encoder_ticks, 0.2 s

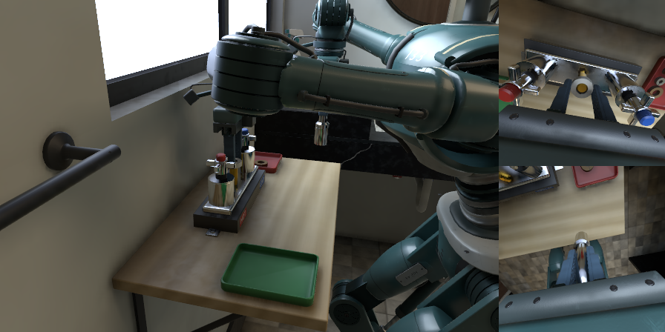R joints 109 37 -83 132 -66 93 -84, 275 -101 185, 0 0 -100, 1 -100 0, 18. L joints 99 24 -96 97 -81 87 -108, 445 59 102, -1 0 -100, 0 -100 0, 35. Torso joints 344. Base. Camera 229 762 392, 23 -89 -38, -97 -26 1
3292,2472,1107,3555,1303,3107,1094,18,3179,2324,953,3154,1124,3037,824,35,344,0,0,2048

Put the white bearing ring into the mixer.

3292,2472,1108,3553,1304,3108,1094,0,3179,2325,953,3154,1122,3037,824,27,344,0,0,2048
